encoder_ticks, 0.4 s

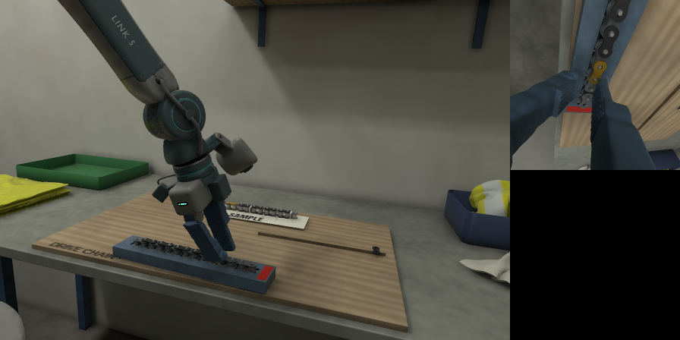R joints 50 11 133 -11 16 64, 315 -358 72, 18 -30 -93, 95 -20 25, 20. Torso joints 64. Base. Camera -247 -481 345, 97 13 -22, 14 -99 5
2615,2170,3558,1921,2232,2775,20,64,0,0,2048

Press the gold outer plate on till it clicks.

2608,2182,3571,1845,2206,2861,20,64,0,0,2048
